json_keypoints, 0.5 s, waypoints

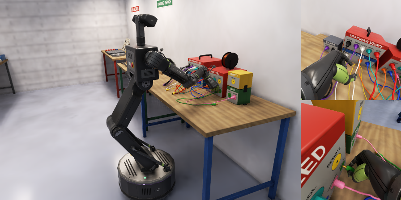R 640 -105 859, 47 16 -87, 2 -98 -17, 3, tips 12 36 123, 15 62 126, 6 46 62, -11 43 55, -22 42 51. L 461 353 1016, 42 -66 -62, -85 -53 -1, 19, tips 15 -23 124, 15 -70 126, 6 -43 74, -10 -40 66, -21 -39 60. Base. Camera -497 -1579 1457, 32 88 -34, 93 -36 -5
{"right": {"points": [584.2, -124.7, 963.5, 640.0, -93.9, 861.2, 640.5, -116.1, 857.3], "thumb": [12.0, 36.0, 122.5], "index": [15.2, 61.6, 126.3], "middle": [6.4, 45.5, 61.6], "ring": [-10.6, 43.5, 55.3], "little": [-22.1, 42.0, 50.5]}, "left": {"points": [411.0, 431.6, 1091.3, 445.1, 342.3, 1016.3, 477.7, 362.8, 1016.6], "thumb": [15.2, -23.1, 124.5], "index": [15.2, -69.7, 125.6], "middle": [6.3, -43.4, 74.1], "ring": [-9.9, -40.0, 66.0], "little": [-21.3, -38.8, 59.7]}, "base": [0.0, 0.0, 0.000]}

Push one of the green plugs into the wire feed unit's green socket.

{"right": {"points": [589.0, -124.5, 964.3, 644.9, -95.0, 861.8, 645.3, -114.7, 858.3], "thumb": [16.4, 58.8, 113.4], "index": [19.7, 37.7, 117.3], "middle": [6.4, 45.5, 62.6], "ring": [-10.8, 43.6, 55.1], "little": [-21.3, 41.2, 51.2]}, "left": {"points": [411.0, 431.7, 1091.4, 445.2, 342.4, 1016.4, 477.6, 362.8, 1016.6], "thumb": [15.0, -23.4, 124.6], "index": [15.0, -70.0, 125.7], "middle": [6.2, -43.2, 73.4], "ring": [-9.9, -40.0, 66.1], "little": [-21.1, -38.8, 59.8]}, "base": [-0.1, 0.0, 0.000]}
